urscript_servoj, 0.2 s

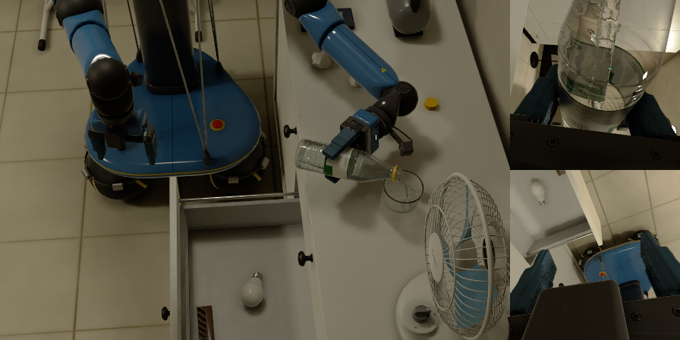R joints -17 57 58 0 -115 28, 680 -27 944, 0 0 -100, -19 -98 0, 94. L joints 34 44 42 -92 81 -11, 724 383 927, 68 -73 -5, -7 -12 99, 66. Torso joints 568. Camera 1577 177 2143, -57 3 -82, 7 100 -1
servoj([-0.3033, 0.9994, 1.0103, 0.0017, -2.0092, 0.4970]) # right
rq_move(0) # right
servoj([0.5919, 0.7670, 0.7384, -1.6072, 1.4107, -0.1933]) # left
rq_move(75) # left
set_torso([0.568])

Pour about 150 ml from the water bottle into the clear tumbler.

servoj([-0.3031, 0.9980, 1.0136, 0.0018, -2.0107, 0.4970]) # right
servoj([0.5914, 0.7680, 0.7294, -1.6588, 1.3965, -0.3307]) # left
rq_move(101) # left
